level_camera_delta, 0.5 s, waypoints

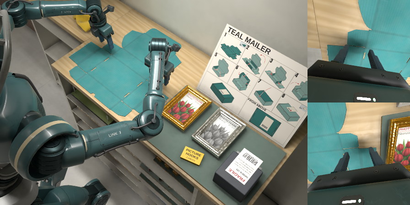R 10 1051 875, 1 99 13, 79 7 -61, 60. L -229 1067 1100, 12 99 3, 68 -6 -73, 60. Base. Camera 1124, -1 81 58, 100 1 0

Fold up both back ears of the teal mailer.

R500513509499501500500 L500500500499499501500 B499500500
